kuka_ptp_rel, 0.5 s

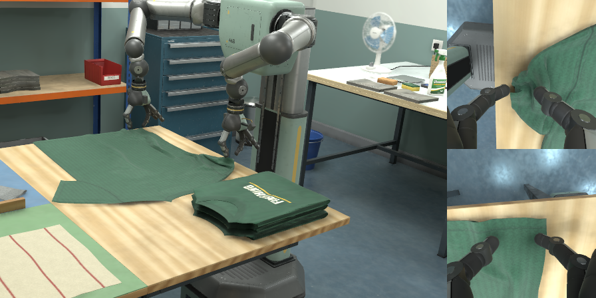R joints 90 64 -120 121 -64 -14 -36, 377 -322 34, -2 0 -100, -100 0 2, 45, tips 0 -38 145, 23 100 131, 0 24 147, -23 102 129. L joints 90 37 -122 139 -68 -24 8, 288 173 56, 0 1 -100, 100 1 0, 29, tips 0 25 145, 23 -102 129, 0 -22 147, -23 -103 129. Torso joints 773. Base. Camera 1603 1670 733, -61 -72 -32, -78 63 8

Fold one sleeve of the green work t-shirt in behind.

R: PTP_REL {A1 -0.15, A2 0.76, A3 -0.12, A4 0.81, A5 0.00, A6 -0.54, A7 -0.06}
R: GRIP(29.5)
R: SET_thumb({thumb_x 0.0, thumb_y 5.2, thumb_z 0.1})
R: SET_middle({middle_x 0.0, middle_y -1.1, middle_z -0.1})
L: PTP_REL {A1 -0.83, A2 0.81, A3 -0.39, A4 -0.22, A5 0.79, A6 -1.05, A7 -1.29}
L: GRIP(29.3)
